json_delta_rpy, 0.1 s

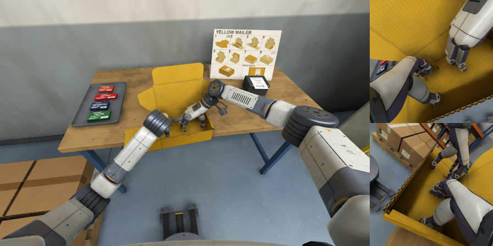R 595 -59 17, 0 1 -100, -20 98 1, 73, tips 17 2 124, 21 90 125, 4 91 125, -12 91 122, -27 91 109. L 566 69 29, 6 -6 -100, -98 -20 -5, 62, tips 15 -8 125, 21 -85 125, 4 -85 125, -12 -86 122, -26 -82 111. Base. Head -2 49. Camera 125 -3 580, 66 -2 -75, -3 -100 0

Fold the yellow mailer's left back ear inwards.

{"right": {"grip": 0.73}, "left": {"position": {"x": -3.5, "y": 19.4, "z": -0.6}, "rotation": {"roll": -1.5, "pitch": -0.1, "yaw": -0.5}, "grip": 0.65}}
